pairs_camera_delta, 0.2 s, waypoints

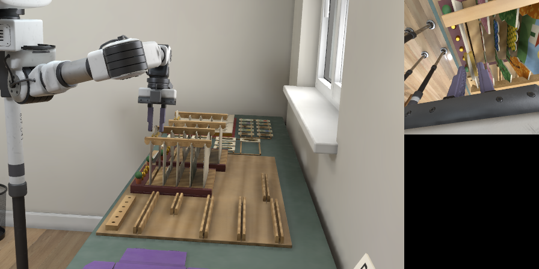R -142 -21 1645, -5 100 5, 100 6 -7, 23. Base. Camera 526, 3 -98 -22

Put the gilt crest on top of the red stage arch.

position x=+0 y=-14 z=-3 rotation rx=+0.0 ry=+0.1 rz=-0.5 grip=+43 | base forward=-1 left=+0 turn_left=+0.0
